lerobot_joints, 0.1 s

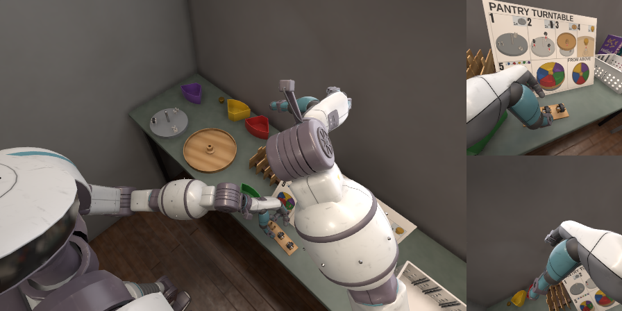R joints 73 38 -35 133 43 -93 113, 610 -45 586, 41 74 -54, 88 -48 1, 119, tips 21 -14 152, 30 130 154, 6 130 154. L joints 23 20 -44 118 18 -63 62, 519 -134 72, -4 -61 -79, -100 7 0, 29, tips 21 -24 153, 22 -93 154, 9 -55 93. Torso joints 560. Base. Camera 173 -271 1024, 39 42 -82, 73 -68 -1
{"right_j1.pos": 72.7, "right_j2.pos": 37.7, "right_j3.pos": -34.6, "right_j4.pos": 133.1, "right_j5.pos": 42.9, "right_j6.pos": -93.0, "right_j7.pos": 112.9, "right_grip.pos": 100, "right_thumb_x.pos": 21.3, "right_thumb_y.pos": -13.6, "right_thumb_z.pos": 151.9, "right_index_x.pos": 29.9, "right_index_y.pos": 129.7, "right_index_z.pos": 153.6, "right_middle_x.pos": 5.8, "right_middle_y.pos": 130.3, "right_middle_z.pos": 154.5, "left_j1.pos": 22.7, "left_j2.pos": 19.8, "left_j3.pos": -43.8, "left_j4.pos": 118.3, "left_j5.pos": 17.5, "left_j6.pos": -62.5, "left_j7.pos": 62.1, "left_grip.pos": 25, "left_thumb_x.pos": 21.3, "left_thumb_y.pos": -23.9, "left_thumb_z.pos": 153.1, "left_index_x.pos": 21.8, "left_index_y.pos": -92.5, "left_index_z.pos": 154.2, "left_middle_x.pos": 8.8, "left_middle_y.pos": -54.7, "left_middle_z.pos": 92.7, "t1.pos": 560.3, "forward.pos": 0.0, "left.pos": 0.0, "turn_left.pos": 0.0}

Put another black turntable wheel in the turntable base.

{"right_j1.pos": 72.8, "right_j2.pos": 37.7, "right_j3.pos": -34.6, "right_j4.pos": 133.1, "right_j5.pos": 42.9, "right_j6.pos": -93.0, "right_j7.pos": 112.9, "right_grip.pos": 100, "right_thumb_x.pos": 21.2, "right_thumb_y.pos": -13.5, "right_thumb_z.pos": 151.9, "right_index_x.pos": 30.0, "right_index_y.pos": 129.5, "right_index_z.pos": 153.6, "right_middle_x.pos": 5.7, "right_middle_y.pos": 130.2, "right_middle_z.pos": 154.5, "left_j1.pos": 23.3, "left_j2.pos": 19.9, "left_j3.pos": -44.7, "left_j4.pos": 116.0, "left_j5.pos": 17.8, "left_j6.pos": -60.2, "left_j7.pos": 61.8, "left_grip.pos": 25, "left_thumb_x.pos": 21.3, "left_thumb_y.pos": -23.7, "left_thumb_z.pos": 153.1, "left_index_x.pos": 21.8, "left_index_y.pos": -92.4, "left_index_z.pos": 154.2, "left_middle_x.pos": 8.8, "left_middle_y.pos": -53.9, "left_middle_z.pos": 92.0, "t1.pos": 559.9, "forward.pos": -0.1, "left.pos": 0.1, "turn_left.pos": 0.0}
